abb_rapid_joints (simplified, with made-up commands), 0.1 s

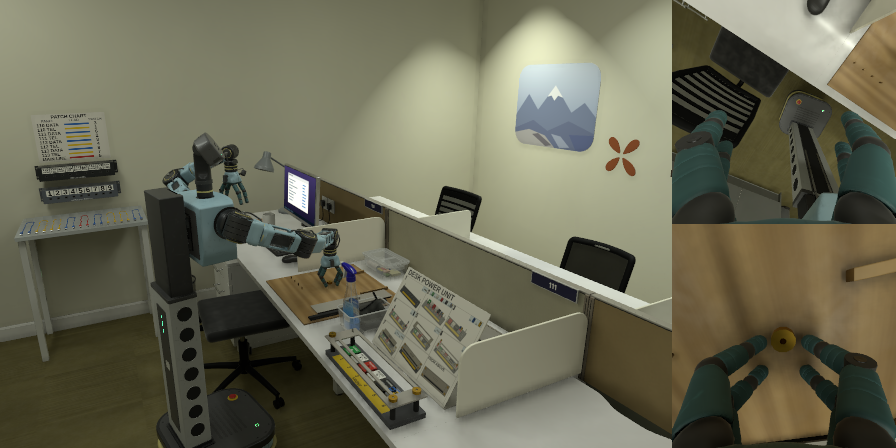R joints 65 9 -77 50 66 -80 62, 569 -77 775, 0 0 -100, 93 -38 0, 34, tips 18 -25 131, 19 25 131, -19 25 131, -19 -26 131. L joints 151 84 -114 127 -62 115 -22, 310 323 1126, 0 1 -100, 34 -94 0, 112, tips 19 66 131, 19 -66 131, -19 -66 131, -19 66 131. Torso joints 677. Base. Camera -634 -1800 1672, 56 78 -28, 81 -59 -2
T_ROB_R: MoveAbsJ [65.4,8.8,-77.3,49.8,65.8,-80.5,62.5], v10, fine, tool0;
T_ROB_R: g_MoveTo 33.9;
T_ROB_R: Set_thumb [18.3,-24.7,131.4];
T_ROB_R: Set_index [18.6,25.4,131.0];
T_ROB_R: Set_middle [-18.6,25.2,131.0];
T_ROB_R: Set_ring [-18.6,-25.6,131.2];
T_ROB_L: MoveAbsJ [151.1,83.7,-114.3,127.0,-61.9,114.8,-22.0], v10, fine, tool0;
T_ROB_L: g_MoveTo 111.7;
T_ROB_L: Set_thumb [18.6,66.1,131.0];
T_ROB_L: Set_index [18.6,-66.1,131.0];
T_ROB_L: Set_middle [-18.6,-66.1,131.0];
T_ROB_L: Set_ring [-18.6,66.1,131.0];
Set_torso [677.0];
Set_base [0.0,0.0,0.0];

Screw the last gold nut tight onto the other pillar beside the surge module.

T_ROB_R: MoveAbsJ [65.4,8.9,-77.4,49.9,65.8,-80.5,62.5], v10, fine, tool0;
T_ROB_R: g_MoveTo 23.5;
T_ROB_R: Set_thumb [18.3,-18.7,131.4];
T_ROB_R: Set_index [18.6,14.4,131.0];
T_ROB_R: Set_middle [-18.6,14.2,131.0];
T_ROB_R: Set_ring [-18.6,-13.6,131.2];
